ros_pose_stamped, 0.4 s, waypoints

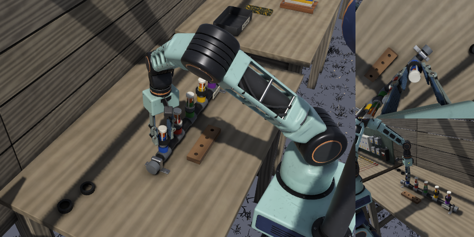R 487 -4 113, 0 0 -100, 43 90 0, 43. Base. Camera -74 765 1004, 41 -63 -65, -84 -54 -1
pose: {position: {x: 0.4872, y: -0.0044, z: 0.1128}, orientation: {x: 0.219, y: 0.976, z: 0.000, w: 0.002}}
gripper: {position: 0.0427}
base: {forward: 0.0000, left: 0.0000, turn_left: 0.000}

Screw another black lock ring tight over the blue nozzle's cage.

pose: {position: {x: 0.4871, y: -0.0044, z: 0.1128}, orientation: {x: 0.240, y: 0.971, z: 0.000, w: 0.002}}
gripper: {position: 0.0391}
base: {forward: 0.0000, left: -0.0001, turn_left: 0.000}
